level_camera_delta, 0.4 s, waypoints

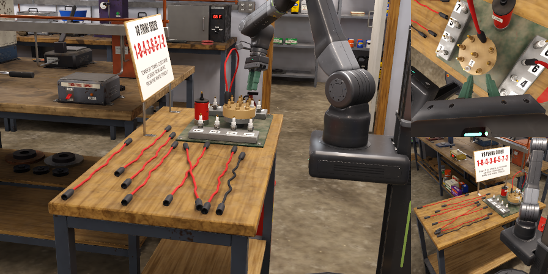R 191 419 2000, -17 93 -32, -41 23 88, 28. Base. Camera 576, 0 30 95, 100 -2 0

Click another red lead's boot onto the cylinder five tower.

R490503357514502466500 B500500500
